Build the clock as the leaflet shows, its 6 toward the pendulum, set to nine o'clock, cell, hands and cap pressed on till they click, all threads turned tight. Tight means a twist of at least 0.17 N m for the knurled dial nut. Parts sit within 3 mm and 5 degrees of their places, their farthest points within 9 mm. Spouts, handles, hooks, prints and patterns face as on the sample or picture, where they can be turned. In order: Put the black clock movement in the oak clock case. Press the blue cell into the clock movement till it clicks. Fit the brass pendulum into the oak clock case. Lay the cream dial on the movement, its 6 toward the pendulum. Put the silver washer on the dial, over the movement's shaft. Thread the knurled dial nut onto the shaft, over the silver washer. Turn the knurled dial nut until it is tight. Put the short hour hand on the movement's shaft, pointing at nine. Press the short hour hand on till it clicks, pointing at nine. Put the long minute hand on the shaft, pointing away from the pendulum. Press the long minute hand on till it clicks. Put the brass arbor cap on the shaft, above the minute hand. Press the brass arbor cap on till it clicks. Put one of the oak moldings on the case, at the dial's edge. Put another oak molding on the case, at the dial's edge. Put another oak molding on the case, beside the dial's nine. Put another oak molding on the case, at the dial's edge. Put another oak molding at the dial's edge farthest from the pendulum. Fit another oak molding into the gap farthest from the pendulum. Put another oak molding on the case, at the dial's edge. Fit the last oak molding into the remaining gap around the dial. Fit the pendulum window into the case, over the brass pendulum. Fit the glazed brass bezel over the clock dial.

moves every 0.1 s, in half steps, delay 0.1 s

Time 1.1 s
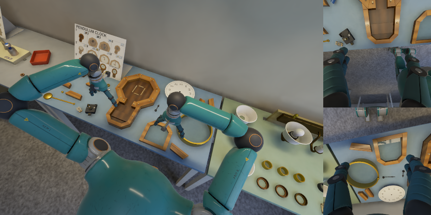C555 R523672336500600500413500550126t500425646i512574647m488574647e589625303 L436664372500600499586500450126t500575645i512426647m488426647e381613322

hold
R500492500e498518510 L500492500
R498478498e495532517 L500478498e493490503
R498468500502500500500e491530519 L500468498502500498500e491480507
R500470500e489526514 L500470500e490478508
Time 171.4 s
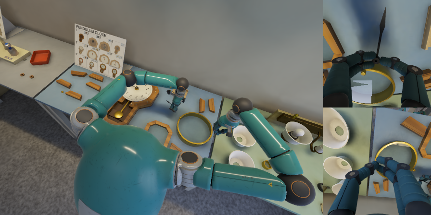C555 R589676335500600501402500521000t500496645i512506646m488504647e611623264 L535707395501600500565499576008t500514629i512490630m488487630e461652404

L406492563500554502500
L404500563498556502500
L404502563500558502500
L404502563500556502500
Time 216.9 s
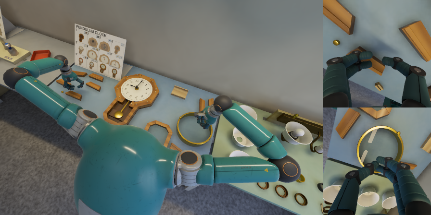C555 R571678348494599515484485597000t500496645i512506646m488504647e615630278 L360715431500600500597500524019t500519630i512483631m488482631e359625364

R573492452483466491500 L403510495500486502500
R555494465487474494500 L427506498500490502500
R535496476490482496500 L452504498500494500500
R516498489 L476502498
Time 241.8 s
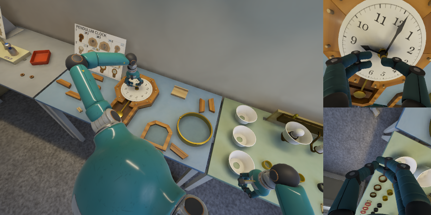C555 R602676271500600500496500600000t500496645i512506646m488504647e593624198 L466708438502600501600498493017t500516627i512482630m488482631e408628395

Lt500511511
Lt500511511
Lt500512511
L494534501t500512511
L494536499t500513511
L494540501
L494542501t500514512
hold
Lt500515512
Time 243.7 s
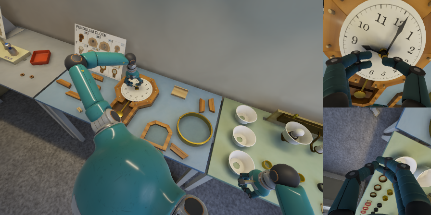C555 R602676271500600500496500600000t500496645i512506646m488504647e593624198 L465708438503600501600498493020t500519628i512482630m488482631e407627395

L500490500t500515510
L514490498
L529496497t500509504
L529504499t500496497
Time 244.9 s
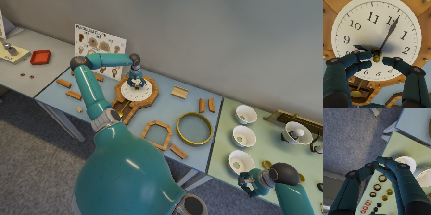C555 R602676272500600500496500600000t500496645i512506646m488504647e593624198 L470709438500600500600500493020t500519630i512482631m488482631e410632398

Lt500496500m500505500
Lt500496500i500505500m500505500
Lt500496500i500505500m500505500
Li500505500m500505500
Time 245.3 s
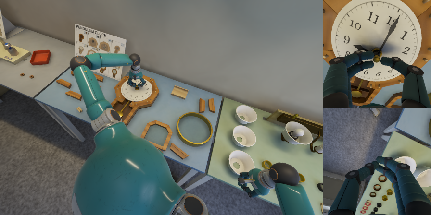C555 R602676272500600500496500600000t500496645i512506646m488504647e593624198 L470709438500600500600500493012t500516630i512487631m488487631e410632398

Lt500496500i500505500m500505500
Lt500501500i500505500m500505500
Li500505500m500500499
Lt500498498i500500499m500501498
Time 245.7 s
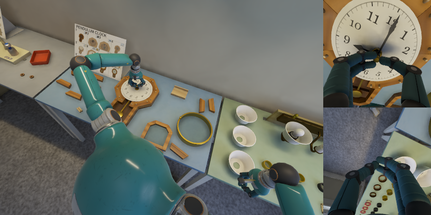C555 R602676272500600500496500600000t500496645i512506646m488504647e593624198 L470709438500600500600500493005t500514630i512493631m488491631e410632398

hold
Lt500496499i500500499m500502499
Lt500498499i500502499m500503499
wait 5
L500498500
L502496500
L502496500
hold
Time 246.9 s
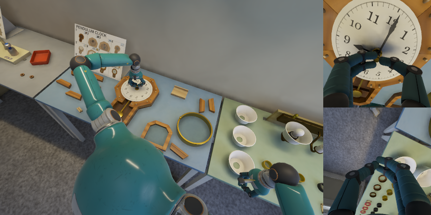C555 R602676272500600500496500600000t500496645i512506646m488504647e593624198 L470709438500600500600500493003t500512629i512492631m488491631e410632398

hold
L500500500
L500502500t500498499m500503498
Lt500499500i500501500m500501500
Lt500501500i500499500m500499500
Lt500503500i500497500m500497500
Lt500504500i500496500m500496500
Lt500505500i500495500m500495500
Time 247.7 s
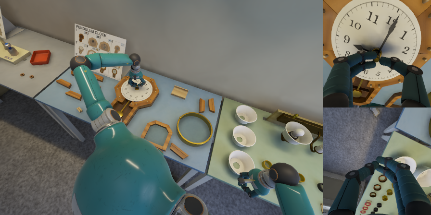C555 R602676272500600500496500600000t500496645i512506646m488504647e593624198 L470709438500600500600500493008t500515629i512490630m488489631e410632398

Lt500505500i500492500m500492500
hold
hold
Lm500499500
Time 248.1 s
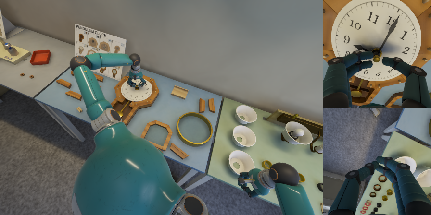C555 R602676272500600500496500600000t500496645i512506646m488504647e593624198 L470709438500600500600500493019t500519629i512483630m488482631e410632398

Lt500500501
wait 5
L500498500
L500490500
L498482502
L486484502
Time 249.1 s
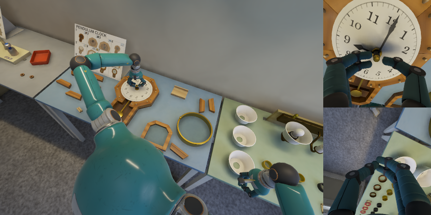C555 R602676272500600500496500600000t500496645i512506646m488504647e593624198 L470707438500600500600500493020t500519630i512482631m488482631e410631398

L473492501
L473502501
L482506501
L492508501
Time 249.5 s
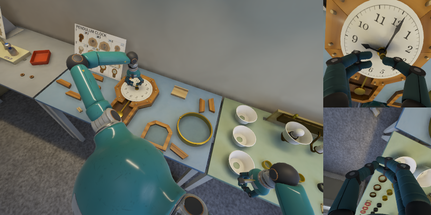C555 R602676272500600500496500600000t500496645i512506646m488504647e593624198 L466706438500600500600500493020t500519630i512482631m488482631e408628396

L498510500
L500510500
L500512500
L498514500
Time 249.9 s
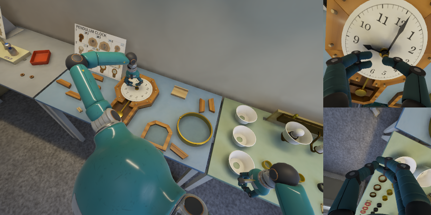C555 R602676272500600500496500600000t500496645i512506646m488504647e593624198 L465707438500600500600500493019t500519629i512482631m488482631e408628395

L498516500
L496520499t500502502
L496522499t500502503
L494526501t500503505
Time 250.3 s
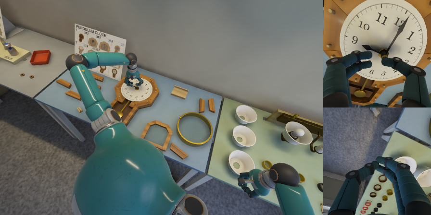C555 R602676272500600500496500600000t500496645i512506646m488504647e593624198 L466708438501600501600499493018t500517626i512482631m488482631e408628396

L494528501t500504506
hold
Lt500505508
Lt500506508
Lt500507509
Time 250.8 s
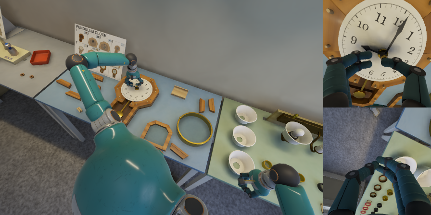C555 R602676271500600500496500600000t500496645i512506646m488504647e593624198 L466708438502600501600498493017t500517625i512482631m488482631e408628396

Lt500507510
Lt500508510
Lt500509511
hold
Lt500510511
hold
Lt500511511
L494534501
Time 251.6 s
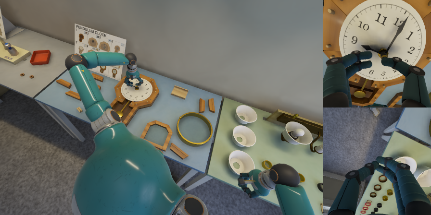C555 R602676271500600500496500600000t500496645i512506646m488504647e593624198 L466708438502600501600498493018t500517628i512482631m488482631e408628395

L494538501t500512511
L494542501
L494546501t500514512
Lt500514512
L499504506500500500500t500516512i500498500m500499500
Lt500517512
Lt500516509i500499500
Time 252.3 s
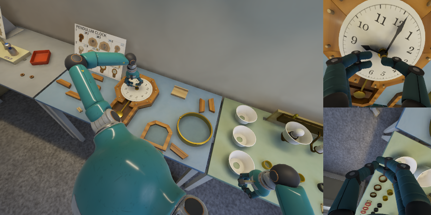C555 R602676271500600500496500600000t500496645i512506646m488504647e593624198 L466707438503600502600497493019t500518630i512482631m488482631e407626395

Lt500514507
Lt500514506
Lt500512505i500501500m500501500
L504510501497500504500t500502499m500502499
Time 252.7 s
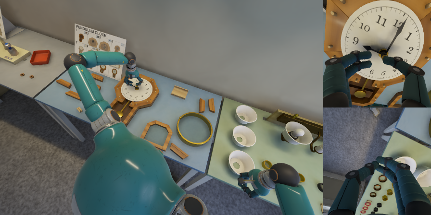C555 R602676272500600500496500600000t500496645i512506646m488504647e593624198 L465707439504600502600497493023t500521632i512481631m488481631e407626394

L504502499495498507500t500496496i500504498m500504498
L505500497496498510500t500491494i500507497m500507497
L500498498499500506500t500489493i500508496m500508496
Lt500501501i500498501m500497501
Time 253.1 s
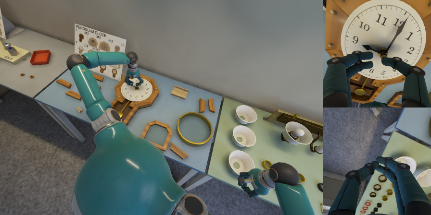C555 R602676272500600500496500600000t500496645i512506646m488504647e593624198 L466707438499600499600501493013t500516627i512486629m488486629e408628396

Lt500505503
hold
hold
hold
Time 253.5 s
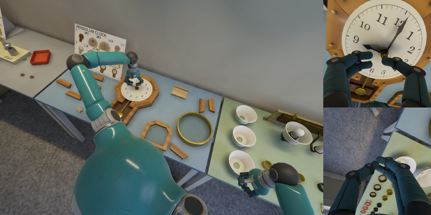C555 R602676272500600500496500600000t500496645i512506646m488504647e593624198 L466707438499600499600501493019t500519629i512483630m488482630e408629396

L500502500
hold
L500502500
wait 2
L502494498
L504488499
L514492498
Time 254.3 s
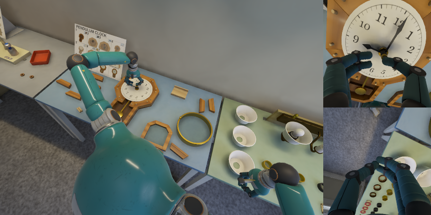C555 R602676272500600500496500600000t500496645i512506646m488504647e593624198 L466706438499600499600501493019t500519629i512483630m488482630e408629396

L525500498
L523510498
L514514498
L504516499
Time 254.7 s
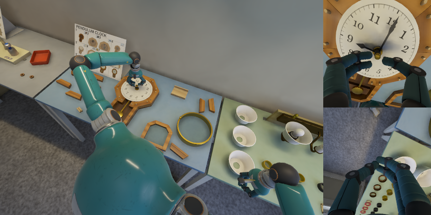C555 R602676272500600500496500600000t500496645i512506646m488504647e593624198 L470706438499600499600501493019t500519629i512483630m488482630e410631398

L500516500
L500512500
hold
hold
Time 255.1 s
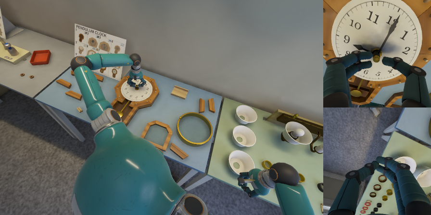C555 R602676272500600500496500600000t500496645i512506646m488504647e593624198 L470709438499600499600501493019t500519629i512483630m488482630e410633399

Lt500495500i500503500m500504500
Lt500494500i500504500
Lm500505500
Lt500496500i500504500m500505500
Li500504500m500505500
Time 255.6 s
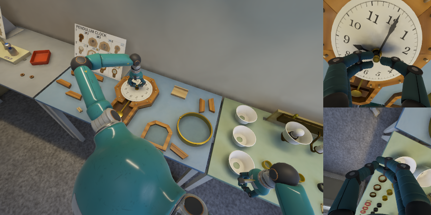C555 R602676272500600500496500600000t500496645i512506646m488504647e593624198 L470709438499600499600501493011t500514629i512486630m488486630e410633399

Lt500500501i500504500m500505500
Lt500503500i500504500m500505500
Li500504500m500505500
Li500504501m500499500
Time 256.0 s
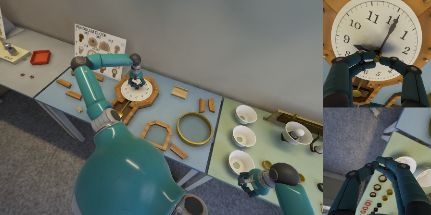C555 R602676272500600500496500600000t500496645i512506646m488504647e593624198 L470709437499600499600501493006t500514630i512490630m488491631e410633399

Li500504501
Lt500497499i500500499m500501499
Li500500499m500503499
Lt500497499
Lm500503499
Li500501499
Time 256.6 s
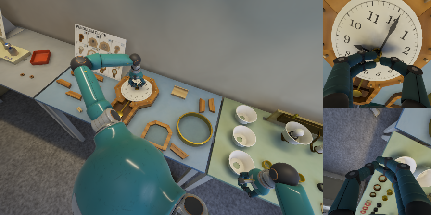C555 R602676272500600500496500600000t500496645i512506646m488504647e593624198 L470709438499600499600501493004t500513629i512492630m488492631e410633399

Lm500503499
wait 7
L502498500
hold
hold
hold
L500496500m500504498
L500494500
Lt500499500
Lm500503499
Lt500499500
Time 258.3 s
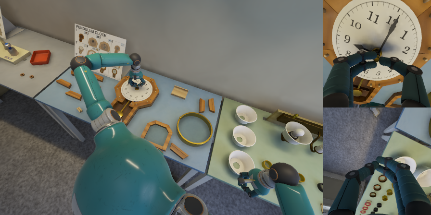C555 R602676272500600500496500600000t500496645i512506646m488504647e593624198 L470708437499600499600501493003t500512629i512492630m488493631e410633399

hold
Lt500498499i500502499
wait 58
R490506508500490500500t500501499 Li500502499
R479512519500476500500t500493501i500507501m500507501 L502500500t500501500i500499500m500499499
R462520532500456500500t500478501i500520501m500519501 Lt500505500i500494500m500493499
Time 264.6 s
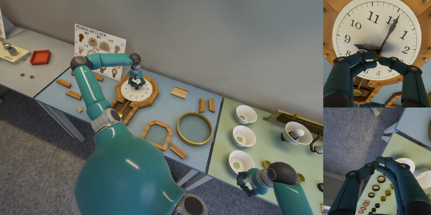C555 R600677274500600500487500599000t500495645i512507646m488505647e595625200 L470708437499600499600501493003t500512629i512491631m488492631e410633399

R448530544500440500500t500474500i500525500m500523500 Lt500507501i500491500m500490499
R436538556500426500500t500476500i500521500m500524500 Li500491500m500490500
R424542564500414500500m500516499 L498500500t500503500m500494500
R421544568502410500500i500506500e559564608 L498490500i500498500
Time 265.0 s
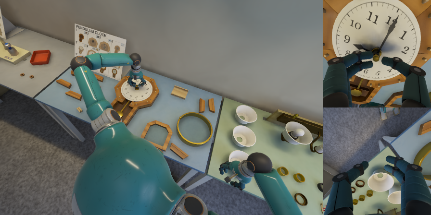C555 R586685285500600500437501578047t500467646i512531647m488530647e607635214 L471708438499600499600501493019t500518630i512482631m488482631e410633399

R421544568502410500500e548564620 L500476500
R419544567500410500500e538562630 L501468494500494500500
R419544567500410502500 L503468484500484500500
R419544567500408502500 L510464467500468500500
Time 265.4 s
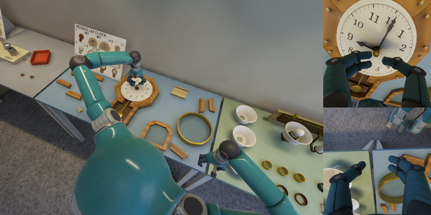C555 R569695300500600500402500521052t500465646i512534647m488534646e615649243 L471702436499600500600501499020t500519629i512482631m488482631e409630397

R419544567502408500500 L515458448500450498500
R419542567502410500500 L520448428500432498500
R422542566502412500500e470526617 L525440415500420498500
R429538559502420500500e469504598 L526436409500414498500
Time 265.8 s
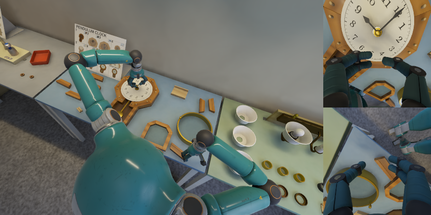C555 R552705315500600500411500453052t500465646i512534647m488534646e610659271 L475691421500600500589500545020t500519629i512482631m488482631e407623393

R443532547500434500500e468506578 L526436411498414498500
R458524533500452500500e477512553 L524444421498424500500
R472516524502468502500 L519452434498436500500
R488508512502484502500 L514466452498454498500
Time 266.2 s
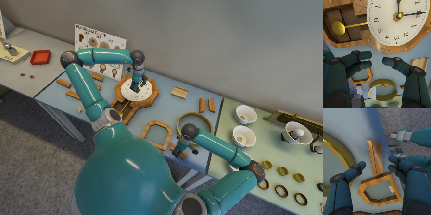C555 R542710322501600500434500425052t500465646i512534647m488534646e605660283 L480680406500600501556500583020t500519629i512482631m488482631e406621391

L509478469498470500500
R500500500 L507490485498484500500
hold
hold
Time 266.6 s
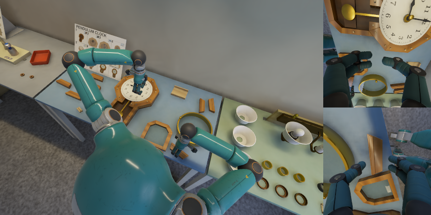C555 R541710323500600500437500422052t500465646i512534647m488534646e604661285 L482676400500600500538500592020t500519629i512482631m488482631e407622393

hold
R502514500
R504530501
R504536501
R502534500
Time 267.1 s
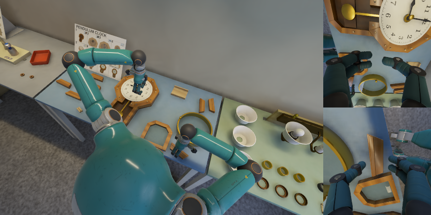C555 R542715323500600500437500422052t500465646i512534647m488534646e604664284 L482676400500600500539500592020t500519629i512482631m488482631e407622393

R500528500
R500524500t500505500i500495500m500496501
R500514500t500506500m500495501
R500506500i500495500m500495500
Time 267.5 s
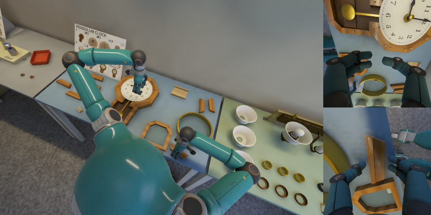C555 R542720324500600500437500422048t500467646i512532647m488532647e604667283 L482676400500600500539500592020t500519629i512482631m488482631e407622393

R500502500t500506500i500494500m500494500
Rt500506500i500494500m500494500
Rt500506500i500494500m500494500
Rt500501500i500498500m500494500
